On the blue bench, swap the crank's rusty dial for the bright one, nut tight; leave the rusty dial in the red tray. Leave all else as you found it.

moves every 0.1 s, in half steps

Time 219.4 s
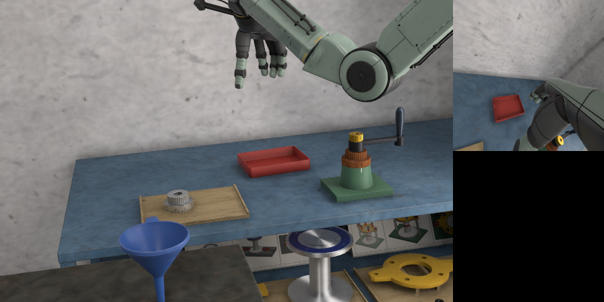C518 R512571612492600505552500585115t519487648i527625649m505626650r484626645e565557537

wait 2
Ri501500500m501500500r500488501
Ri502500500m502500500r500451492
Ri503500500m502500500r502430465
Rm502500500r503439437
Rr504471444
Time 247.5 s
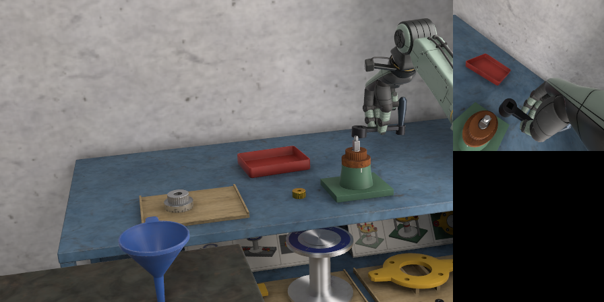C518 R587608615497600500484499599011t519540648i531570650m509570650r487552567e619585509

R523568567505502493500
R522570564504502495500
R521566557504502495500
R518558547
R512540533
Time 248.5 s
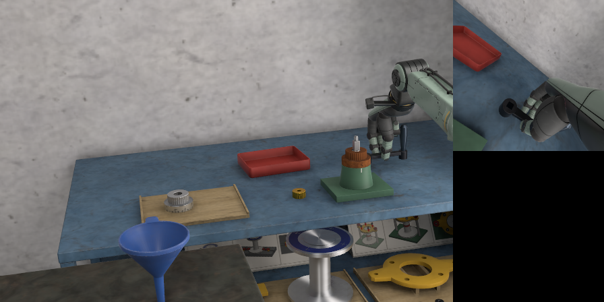C518 R594631635502600504485497599011t519540648i531570650m509570650r487552567e618583519

hold
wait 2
Rt504525491m499487493
R500498500
R500508500
R500518500497500501500
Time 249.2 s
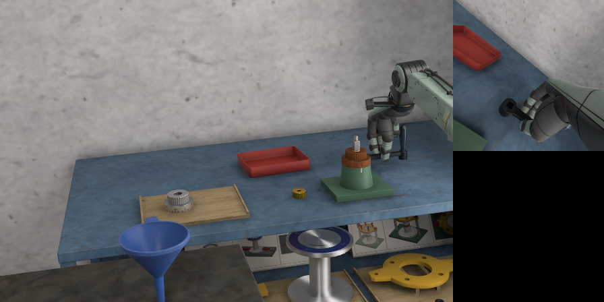C518 R594631635502600504485496599011t520540648i531570650m509570650r487552567e618583519

R500522500
R502518501
R501510498500498500500
hold
hold
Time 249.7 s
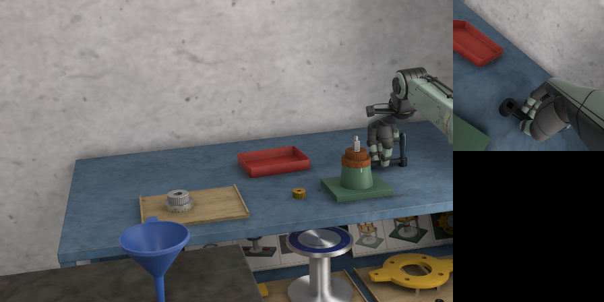C518 R594636635502600503484498599011t520540648i532570650m509570650r487552567e619583520

R500498500
R500500500t503519494i498490497m498490495
Rt501507498i499497499m499497498
Rt500499500i500501500m501500500
R500498500502500501500m501501500
R500494500t500499500i500501500
R501478498m500501500
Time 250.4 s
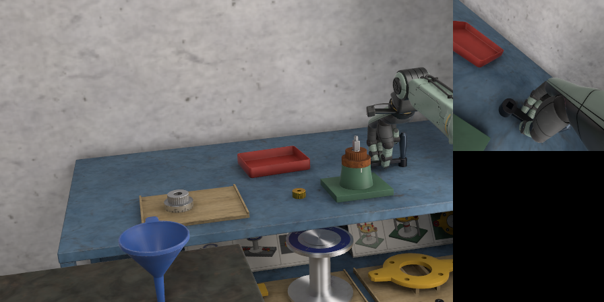C518 R594636635501600503484497599015t520537649i532572650m509572650r487552567e619583519

R499460497t500498500i500503500m500503500
R496452489502498501500t500494500i500507500m500508500r500499503
R489450480504494502500t500491500i500510500m499511500r500499506
R477448457509488504500t500489500i499512500m499512500r500499506
R466444437513484506500t500489500i499511500m499511500r500499507
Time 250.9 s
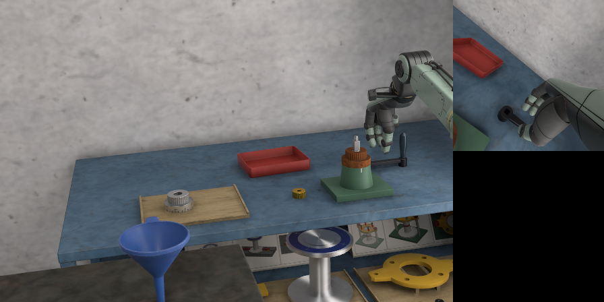C518 R592623630499600508479492598034t520529649i531582650m508583650r487551573e619584514

R461442424515480506500t500488500i499511500m500511500r500499506
R460444421515478506500t500488500i500511500m500511500r500498505
R458452421515480506500t500488500i500511500m500511500
R457458420513482506500t500489500i500511500m500511500
R459466425510484507500t500489500i500511500m500511500
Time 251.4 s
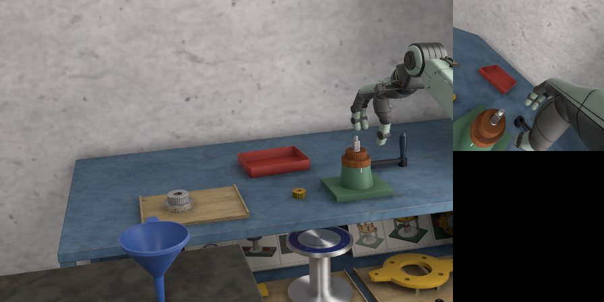C518 R581609612492598521464478591066t520513649i531598650m508598650r487548579e624586493

R464476434508486506500t500493500
R473484451507490505500
R483490469503494503500
R491496485
R496500494500498500500
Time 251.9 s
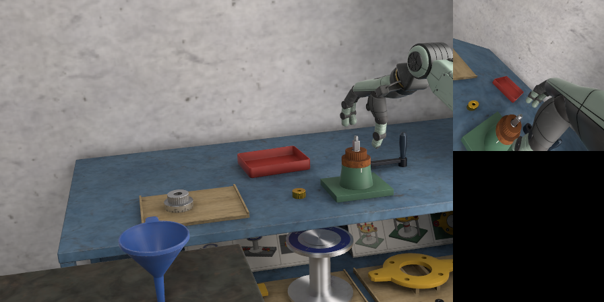C518 R574604598487596526457471585084t519504649i531607650m508607650r487548579e628585483

R497500497
hold
hold
hold
hold
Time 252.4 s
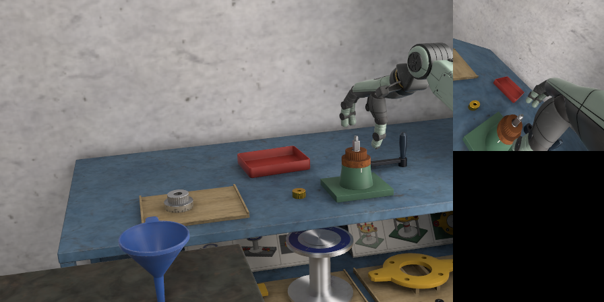C518 R573604597487596526457470585084t519504649i531607650m508607650r487548579e628585483

R497506503493500497500t500505500i500498500m500497500
R492514508485500494500t500506500i500496500m500495500
R489520510479500489500t500506500m500495500
R486524511473500486500t500505500i500496500m500495500
R486520511474500489500t500504500i500496500m500495500
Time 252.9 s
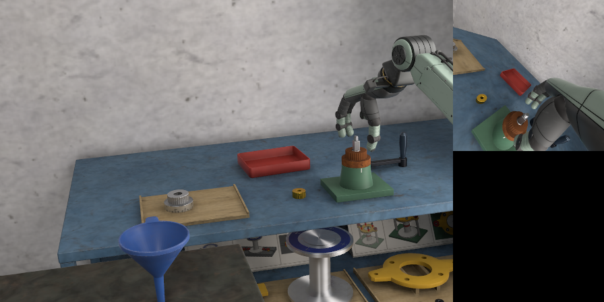C518 R571609599495599509455490589071t520511649i531602650m508601650r487548579e624586494

R492518509481500489500t500504500i500496500m500495500
R496520505486500492500t500504500i500496500m500495500
R497524501491500496500t500504500i500496500m500495500
R497524501t500504500i500496500m500495500
R500522500t500504500i500495500m500495500
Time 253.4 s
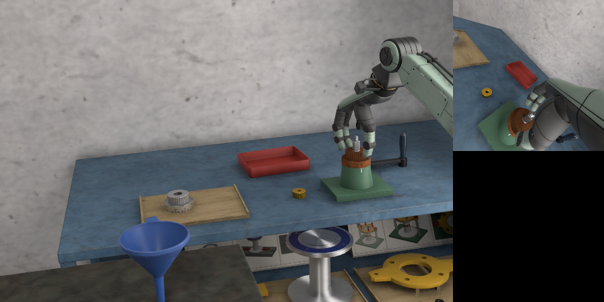C518 R570615600500600500455500589059t520517649i531596650m508593650r487548579e621586501

R500514500t500504500i500495500m500495500
Rt500504500i500495500m500495500
Rt500504500i500494500m500495500
Rt500504500i500494500m500495500
Rt500504500i500494500m500495500
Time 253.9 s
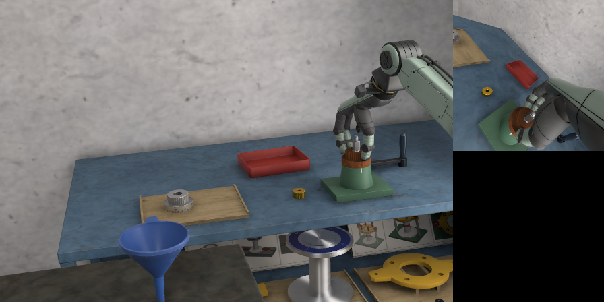C518 R570616600500600500455500589045t520522649i531587650m508587650r487548579e621586500

Rt500504500i500494500m500499500
Rt500499500i500497500
Rt500509499i500495499m500494498r500500499
Rt501519496i499491497m500489496r500500497
Rt502528493i498487496m499486495r500500496
Ri498487497
Ri498486497m499486496r500500497
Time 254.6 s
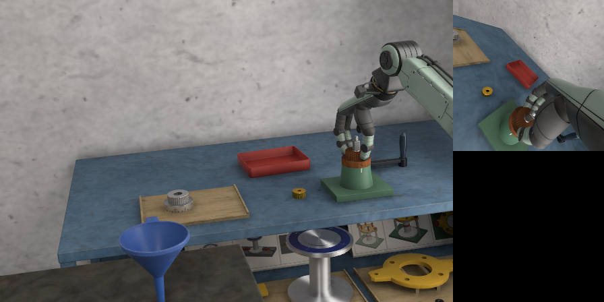C518 R570616600500600500455500589040t520525648i531585650m507585649r487548575e621586500

Rr500500497
Rr500500497
Rr500501497
Rt501519496i499489498m501490497r500501497
Rt501518496i499490498r500501497
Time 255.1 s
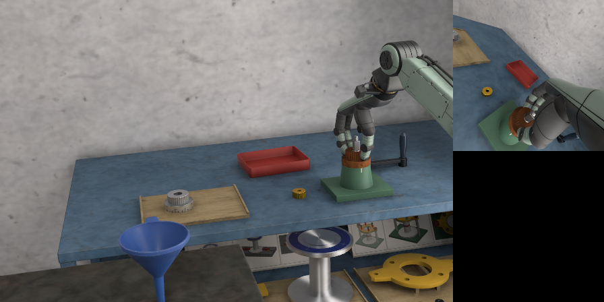C518 R570616600500600500455500589040t520525648i531585650m507585650r487549571e621586500

R500496500r500501497
R500476500t501520496i498489498
R500452500t502523495i498488497m499488496r500501498
R500434500t502526494i498487497m499487496r500502499
R500426500t502527493i498486496m499486495
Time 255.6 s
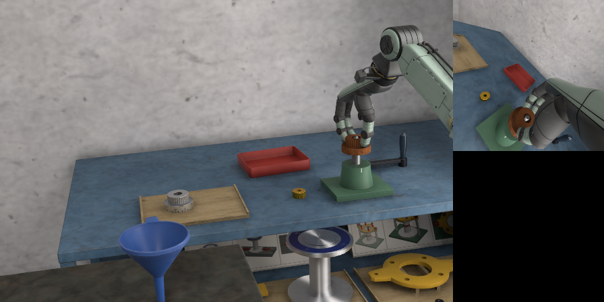C518 R570606600500600500455500589040t520525648i531584650m507584650r487551567e620585503

R497426503
R488434512500498500500
R465460535500496500500
R442486558498494499500
R431506568498494499500
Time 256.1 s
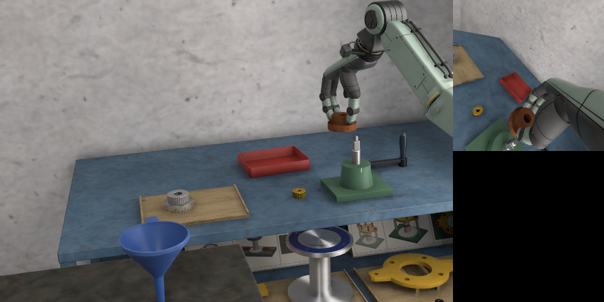C518 R563596607500600500452500588040t520525648i531584650m507584650r487552567e613583517

R427518571500494500500
R430530570502496501500
R433538567504496502500
R437544564504496502500
R435546563501496503500
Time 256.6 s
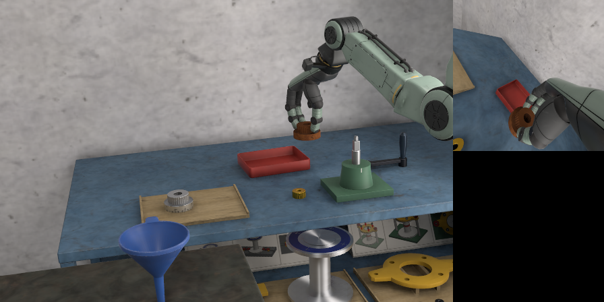C518 R542607627501600499448502585040t520525648i531584650m507584650r487552567e603577532

R435546563501496503500
R438544562504496502500
R444540558
R450534550504498502500
R462524536
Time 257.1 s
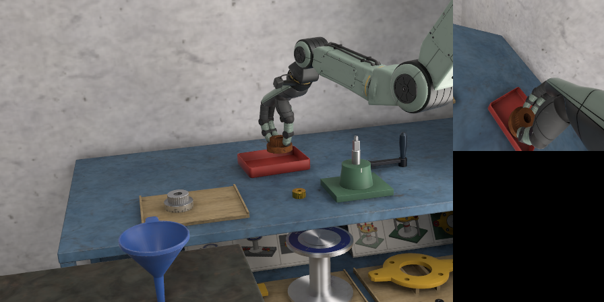C518 R526619643501600498445502584040t520525648i531584650m507584650r487552567e592567547

R476514524504498502500
R487506514
R495500507
hold
hold
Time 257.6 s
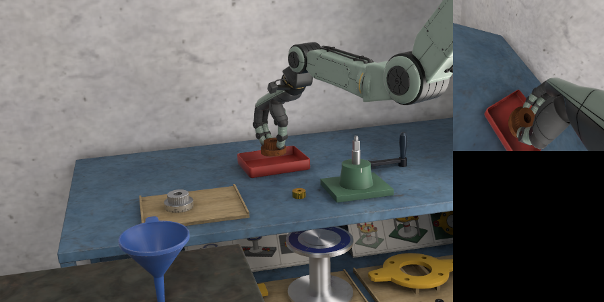C518 R524622646500600500445500583040t520525648i531584650m507584650r487552567e589563550

hold
hold
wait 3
R501492498
Rt501527493m501487496
hold
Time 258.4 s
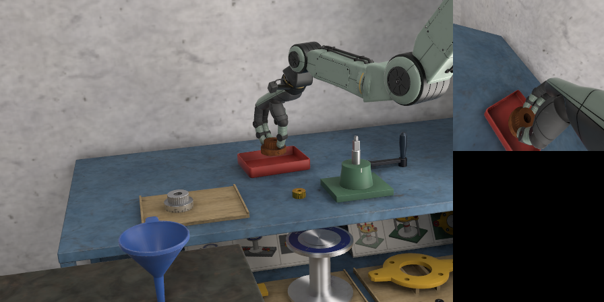C518 R524621646500600500445500583040t520525648i531584650m507584650r487552567e590564550

hold
R500502515500502500500
R500510530
R501522529
R502532516500502500500
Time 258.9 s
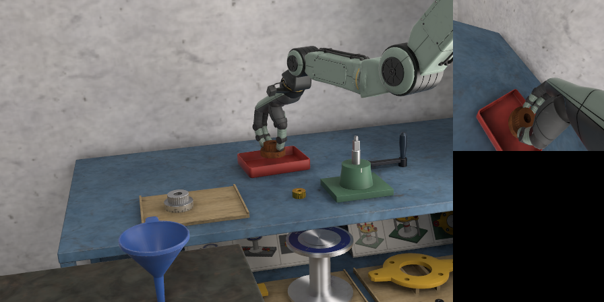C518 R524625651501600500446501584040t519525648i531584650m508585650r487552567e588560554

R500530504
R501522498
R501516498
R501514498
R500506500
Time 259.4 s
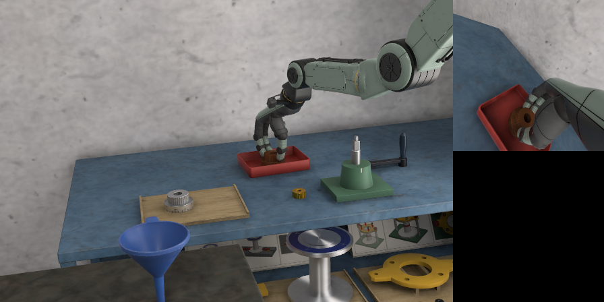C518 R524632651501600500446501584040t519525648i531584650m508584650r487552567e587558556

Rt503527494
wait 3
R501500498t502521496i498490498m500490497
R501500498501500503500t501507499i499496499m500497499
R501498498t500499500i500501500m500501500
R501494498502500501500
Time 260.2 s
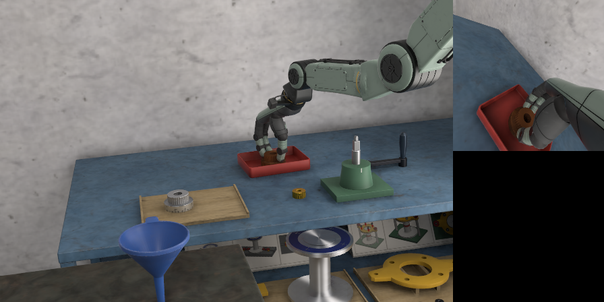C518 R524632651499600500446499584043t519524649i531585650m508586650r487552567e587558556

R501476498t500499500
R500460496i500501500m500501500
R489454486503496503500t500497500i500503500m500502500
R478458471504492506500t500495500i500507500m500507500r500498505
R460466447509488510500t500492500i500509500m500509500r500499506
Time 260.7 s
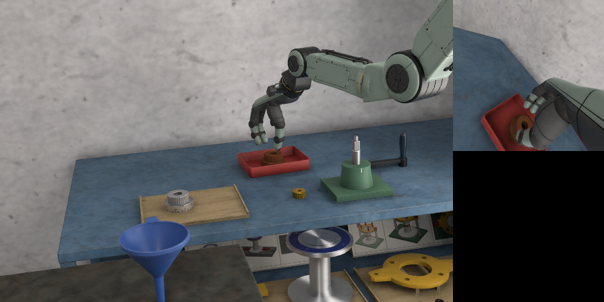C518 R520621647496600504443494582052t519519649i531590650m508591650r487551570e589563551

R444474429513484515500t501491500i500511500m500511500r500499506
R435478419515480515500t501490500i500511500m500511500r500499506
R435478419515480515500t500489500i500511500m500511500r500498505
R435482419514480517500t500492500i500509500m500509500r500498505
R435484419514480517500
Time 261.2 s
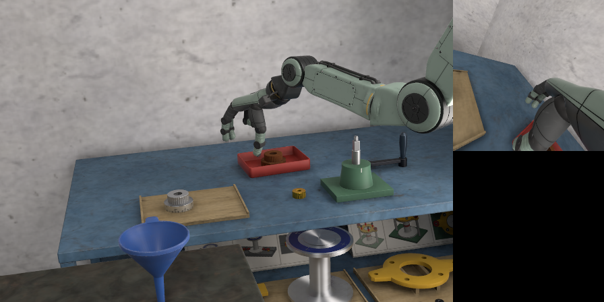C518 R502615626480597516432474568082t519505649i531607650m508607650r487548579e592573534

R433490418512482516500
R431494417512482516500
R433502418511482514500
R433508418511484514500
R432512420510486513500
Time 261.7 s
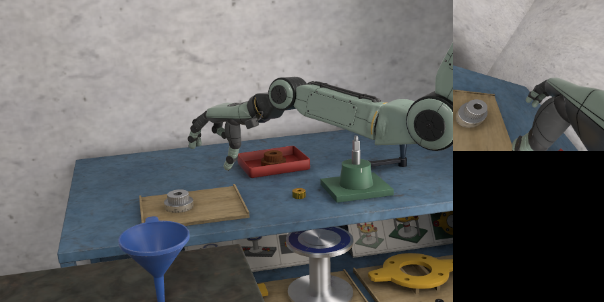C518 R483615603464590523427457553084t519504649i531608650m508608650r487548579e593578523

R436518422510486513500
R442516429509488510500
R449516436507490510500
R463510455506492507500
R477508472503494503500
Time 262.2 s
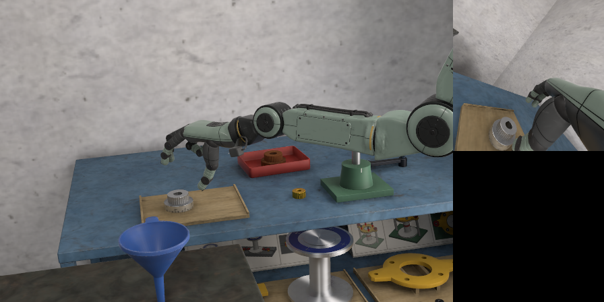C518 R469618587455586526426448543084t519504649i531608650m508608650r487548579e591578517

R487502485501496503500
R494502493501498503500
hold
R499500497
hold
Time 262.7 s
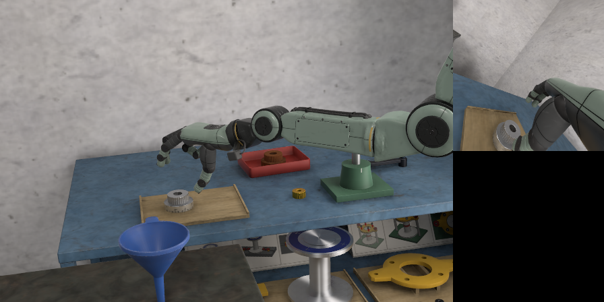C518 R467619586454585526426447541084t519504649i531608650m508608650r487548579e591578517

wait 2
R502500501
R500500500498500499500t500501500i500499500m500499500
R497502501496500494500t500505500i500496500m500495500
R495506502493500486500
R490510502488500477500t500504500i500496500m500495500
R488512501483500473500t500504500i500495500m500495500
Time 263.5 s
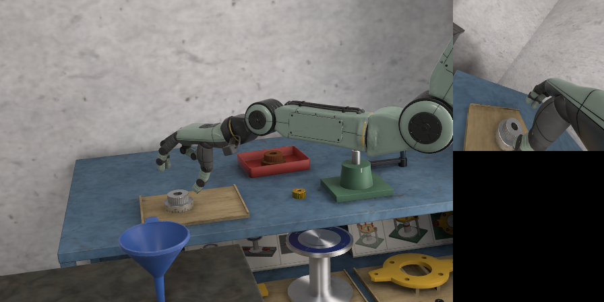C518 R467620586460589522422454543076t520508649i531604650m508604650r487548579e587576519

R487512501484500471500t500504500m500495500
R488512501484500471500i500495500m500494500
R488512501484500471500t500504500i500495500m500494500
R488512503484500471500t500504500i500495500m500494500
R490510502487500475500t500504500i500495500m500494500
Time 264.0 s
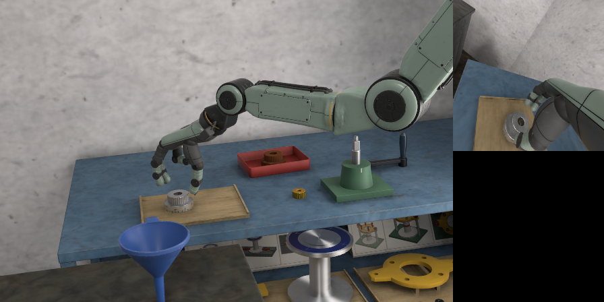C518 R464624585486599508414484548064t520513649i531597650m508595650r487548579e573567527

R493508501489500480500t500504500i500495500m500494500
R496514500492500488500t500504500i500495500m500494500
R497520501495500491500t500504500i500494500m500494500
R500524500t500504500i500494500m500494500
R497520501t500504500i500494500m500494500
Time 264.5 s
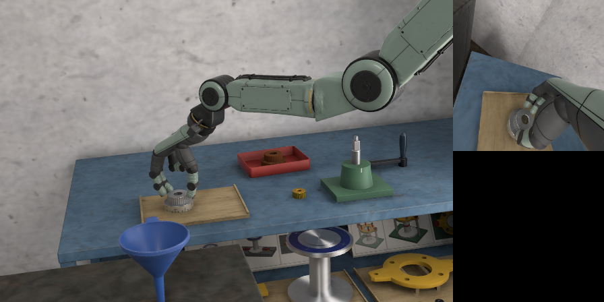C518 R463629586500600500413501549049t520519649i531589650m508586650r487548579e565560531

R501514498t500505500i500494500m500500499
Rt500501500i500494500
Ri500497500
Rt500510498i499495498m500492498r500500499
Rt501520496i498491497m499487497r500500496
Rt502528493i498486496m499484495
